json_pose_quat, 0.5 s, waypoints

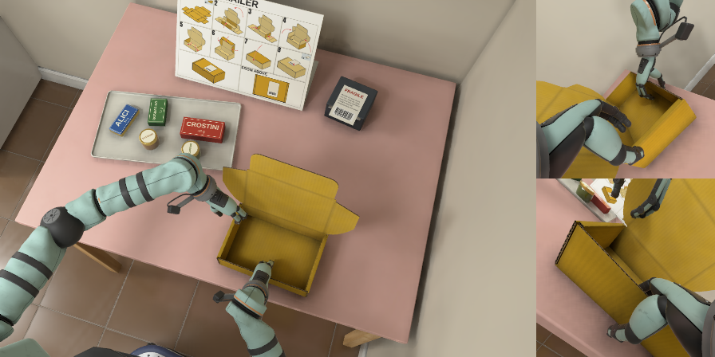R 509 -174 799, 4 0 -100, 100 1 4, 33, tips 13 16 105, 17 62 106, 3 62 105. L 600 -41 899, 0 -5 -100, -6 100 -5, 35, tips 13 -16 105, 18 -63 105, 3 -64 105. Base. Camera 297 -293 2080, 35 16 -93, 41 -91 0
{"right": {"position": [0.509, -0.174, 0.799], "rotation": [0.016, 0.704, 0.709, 0.016], "gripper": 0.033, "thumb": [0.013, 0.016, 0.105], "index": [0.017, 0.062, 0.106], "middle": [0.003, 0.062, 0.105]}, "left": {"position": [0.600, -0.041, 0.899], "rotation": [0.002, 0.032, -0.999, 0.024], "gripper": 0.035, "thumb": [0.013, -0.016, 0.105], "index": [0.018, -0.063, 0.105], "middle": [0.003, -0.064, 0.105]}, "base": [0.000, 0.000, 0.000]}

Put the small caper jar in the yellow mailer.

{"right": {"position": [0.509, -0.174, 0.814], "rotation": [0.018, 0.705, 0.708, 0.018], "gripper": 0.035, "thumb": [0.013, 0.015, 0.105], "index": [0.017, 0.063, 0.106], "middle": [0.003, 0.063, 0.105]}, "left": {"position": [0.600, -0.042, 0.899], "rotation": [0.001, 0.037, -0.999, 0.029], "middle": [0.003, -0.063, 0.105]}}
